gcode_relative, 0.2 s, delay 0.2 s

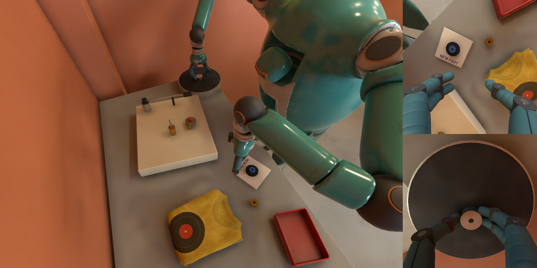R 261 -443 779, 0 -1 -100, 86 -51 0, 33, tips 0 -25 145, 12 23 146, -12 28 147. L 362 194 882, 0 -1 -100, 66 75 -1, 56, tips 0 37 145, 12 -36 146, -12 -36 146. Base. Camera 573 471 1447, -19 -60 -78, -93 37 -5

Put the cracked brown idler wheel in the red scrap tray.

T1 G91 G1 X0.0 Y0.0 Z0.0 A0.0 B0.0 C0.0 S52.0
T1 M100 (index) 0.0 -0.5 1.1
T1 M100 (middle) 0.0 -1.3 0.0
T2 G91 G1 X9.8 Y-49.1 Z-0.1 A0.1 B-0.3 C-13.2 S59.9
